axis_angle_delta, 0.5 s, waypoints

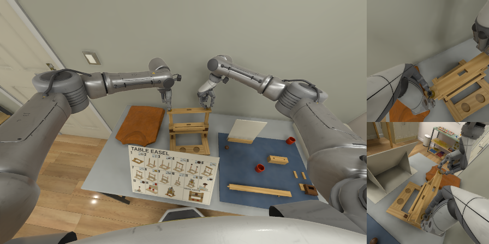R 669 -209 274, -22 -28 -93, 8 95 -30, 10, tips 16 32 134, 17 69 136, 7 47 80, -11 43 71. L 678 13 274, -51 -2 -86, -86 5 50, 10, tips 15 -32 134, 16 -70 136, 7 -47 80, -11 -43 71. Base. Camera 134 -9 825, 61 -7 -79, -11 -99 0

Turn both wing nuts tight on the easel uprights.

right position: 0.2 -0.1 -0.1; rotation: -0.17 0.06 -0.98 69.0; gripper: 0.8; thumb: 0.0 0.0 0.0; index: -0.1 -0.1 -0.1; middle: 0.0 0.0 -0.1; ring: 0.0 0.0 0.0
left position: -0.1 -0.1 0.0; rotation: -0.19 -0.05 -0.98 68.9; gripper: 0.8; thumb: 0.0 -0.1 -0.1; index: 0.0 0.2 0.0; middle: 0.0 0.0 0.0; ring: 0.0 0.0 0.0
base: 0.0 0.0 0.0
